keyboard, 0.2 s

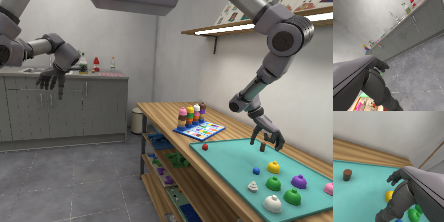R 451 339 800, 0 100 1, 92 0 -38, 83, tips 15 -3 124, 25 95 126, 5 96 126, -11 40 66, -27 38 59. L -499 204 912, -23 97 5, 75 20 -63, 96, tips 15 12 123, 26 -105 124, 5 -106 125, -16 -106 122, -40 -102 103. Base. Camera 1211, 2 27 96, 100 -8 0

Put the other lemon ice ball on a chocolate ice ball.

R> d13 f9 s35 e4
